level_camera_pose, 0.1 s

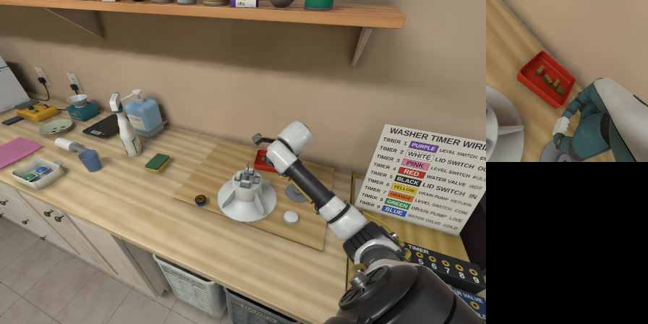R 140 519 590, 1 100 1, 15 -1 99, 11, tips 15 28 124, 16 64 125, 7 45 63, -10 43 56, -22 42 51. Base. Head -35 40. Camera 1537, 0 65 76, 100 0 0
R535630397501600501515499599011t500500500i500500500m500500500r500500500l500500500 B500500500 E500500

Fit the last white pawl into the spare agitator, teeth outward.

R523624389500600501519499598000t501512497i501489497
